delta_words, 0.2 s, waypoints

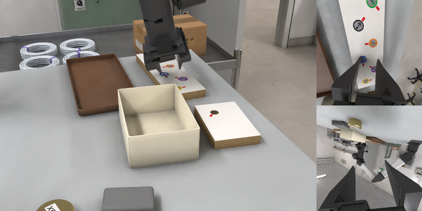R -237 238 257, 34 26 90, -90 37 23, 75. L 22 328 765, 20 97 13, 98 -21 6, 40. Camera 363, -1 49 87, 100 1 0

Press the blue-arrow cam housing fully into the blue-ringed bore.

R right 0 tipaway 0 L left 5 up 10 away 5 tipnear 1 ccw 4 tipleft 1 open 1
